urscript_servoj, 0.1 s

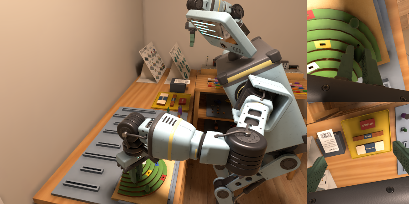R joints 26 142 42 105 149 -98 42, 352 -251 395, 0 0 -100, 0 100 0, 110. L joints 135 79 -102 90 93 -92 -24, 472 544 87, 0 0 -100, 58 82 0, 15. Torso joints 355. Base. Camera 288 1016 635, 21 -86 -46, -97 -23 -2
servoj([0.4533, 2.4757, 0.7282, 1.8342, 2.5964, -1.7027, 0.7374]) # right
rq_move(0) # right
servoj([2.3540, 1.3751, -1.7781, 1.5712, 1.6165, -1.6060, -0.4211]) # left
rq_move(221) # left
set_torso([0.355])
set_base([0.000, 0.000, 0.0000])

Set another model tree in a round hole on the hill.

servoj([2.3492, 1.3736, -1.7789, 1.5695, 1.6162, -1.5999, -0.4214]) # left
rq_move(230) # left
